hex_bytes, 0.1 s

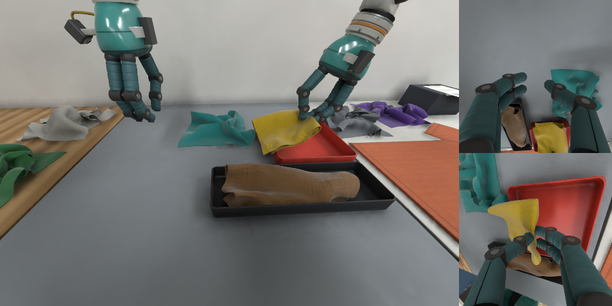R 176 159 340, -34 94 -3, 94 34 5, 0, tips 0 -11 145, 12 5 147, -12 6 147. L -150 124 294, 0 100 0, 11 0 99, 28, tips 0 23 145, 12 -22 146, -12 -22 146. Base. Head 0 38. Camera 248, 0 62 79, 100 0 0

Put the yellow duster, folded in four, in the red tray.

8068428257F27FE801FFF800800800800800800800800800800800800800800800C6A800800800800800800800800800800800800800800
